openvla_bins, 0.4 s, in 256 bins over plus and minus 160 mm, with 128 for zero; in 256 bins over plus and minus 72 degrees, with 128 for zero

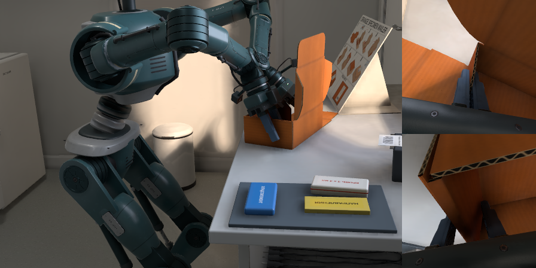R 203 0 1385, 42 91 4, 54 -29 79, 38. L 316 -57 1538, 73 68 -4, -32 30 -90, 2. Base. Camera 1296, -5 -95 -30

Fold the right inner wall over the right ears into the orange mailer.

126 124 127 127 128 128 21 128 128 128 128 128 128 0 128 128 128
